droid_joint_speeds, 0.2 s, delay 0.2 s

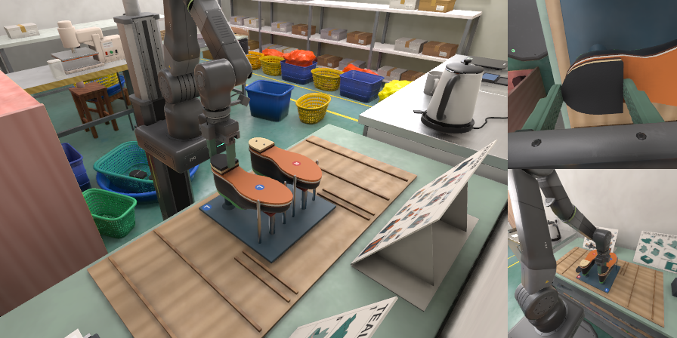R joints 9 25 110 0 45 82, 402 -120 185, 0 0 -100, 100 -1 0, 67. Torso joints 506. Base. Camera 997 -575 650, -59 58 -56, 71 70 -3

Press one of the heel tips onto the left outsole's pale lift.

[0.00, -0.03, -0.01, 0.00, 0.04, 0.00, 0.48, -0.001, 0.000, 0.000, 0.00]
